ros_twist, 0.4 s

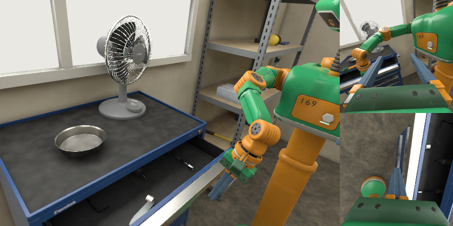R 505 -113 87, 24 -25 -94, 0 -97 26, 0. L 318 102 306, -31 -95 -7, -94 32 -11, 80. Camera 929 51 538, -69 -58 -44, -68 73 10

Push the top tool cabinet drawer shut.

right_twist: {linear: {x: -0.001, y: -0.134, z: -0.026}, angular: {x: 0.00, y: 0.00, z: 0.00}}
right_gripper: {position: 0.000}
left_twist: {linear: {x: -0.001, y: 0.001, z: 0.000}, angular: {x: 0.00, y: 0.00, z: 0.00}}
left_gripper: {position: 0.080}
